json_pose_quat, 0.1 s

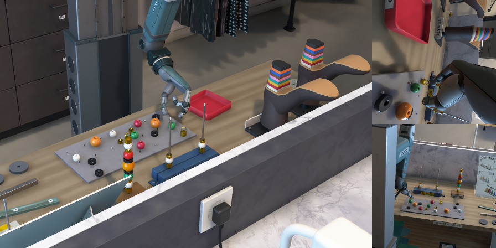R 450 -16 56, 50 -51 -70, 71 70 0, 20, tips 15 23 125, 15 71 126, 6 44 74. Base. Camera 1838 -828 1048, -72 44 -54, 50 86 4
{"arm": {"position": [0.450, -0.016, 0.056], "rotation": [0.359, 0.357, 0.849, -0.150], "gripper": 0.020, "thumb": [0.015, 0.023, 0.125], "index": [0.015, 0.071, 0.126], "middle": [0.006, 0.044, 0.074]}, "base": [0.000, 0.000, 0.000]}

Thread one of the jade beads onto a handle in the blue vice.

{"arm": {"position": [0.450, -0.016, 0.054], "rotation": [0.358, 0.358, 0.849, -0.150], "gripper": 0.019, "thumb": [0.015, 0.022, 0.125]}}
